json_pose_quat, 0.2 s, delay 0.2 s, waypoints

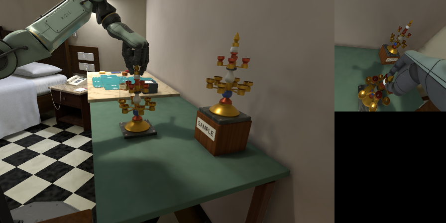R 440 211 245, 5 10 -99, 92 -40 1, 4, tips 15 39 148, 22 72 150, 8 54 75, -14 52 67. Base. Camera 493 -496 366, 9 93 -37, 100 -8 5
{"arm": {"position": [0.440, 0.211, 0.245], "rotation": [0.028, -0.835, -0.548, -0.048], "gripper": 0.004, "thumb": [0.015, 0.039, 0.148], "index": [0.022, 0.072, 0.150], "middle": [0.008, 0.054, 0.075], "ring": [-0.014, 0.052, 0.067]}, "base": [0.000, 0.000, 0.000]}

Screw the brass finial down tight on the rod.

{"arm": {"position": [0.441, 0.212, 0.245], "rotation": [0.028, -0.836, -0.547, -0.046], "gripper": 0.007, "thumb": [0.014, 0.038, 0.148], "index": [0.021, 0.073, 0.150], "middle": [0.008, 0.054, 0.076]}, "base": [0.000, 0.000, 0.001]}
